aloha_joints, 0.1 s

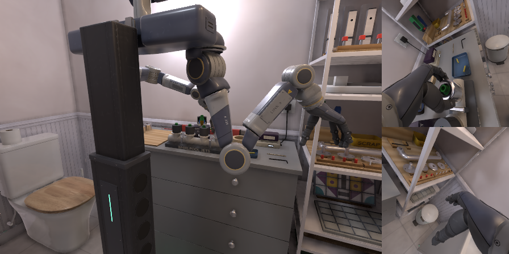R joints 103 28 -30 118 22 -105 1, 206 -564 188, 0 1 -100, 50 -87 -1, 96, tips 15 -12 123, 21 106 124, 4 106 125, -13 107 122, -28 104 102. L joints 7 88 -108 88 66 -39 37, 446 -128 123, 1 -2 -100, -53 85 -2, 50, tips 15 -9 124, 24 -74 125, 6 -75 123, -10 -43 56, -22 -42 51. Torso joints 682. Base. Camera -524 -485 388, 85 47 -24, 48 -88 -1
[0.119, 1.534, -1.877, 1.530, 1.147, -0.680, 0.650, 0.52, 0.015, -0.009, 0.124, 0.024, -0.074, 0.125, 0.006, -0.075, 0.123, -0.010, -0.043, 0.056, -0.022, -0.042, 0.051, 1.802, 0.494, -0.525, 2.065, 0.376, -1.825, 0.019, 1.00, 0.015, -0.012, 0.123, 0.021, 0.106, 0.124, 0.004, 0.106, 0.125, -0.013, 0.107, 0.122, -0.028, 0.104, 0.102, 0.682, 0.000, 0.000, 0.000]

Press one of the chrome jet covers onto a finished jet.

[0.111, 1.507, -1.904, 1.508, 1.131, -0.665, 0.648, 0.37, 0.020, -0.068, 0.101, 0.021, -0.046, 0.116, 0.005, -0.049, 0.114, -0.010, -0.042, 0.056, -0.021, -0.041, 0.051, 1.795, 0.504, -0.526, 2.060, 0.376, -1.829, 0.027, 1.00, 0.015, -0.012, 0.123, 0.021, 0.106, 0.124, 0.004, 0.106, 0.125, -0.013, 0.107, 0.122, -0.028, 0.104, 0.102, 0.681, 0.000, 0.000, 0.000]
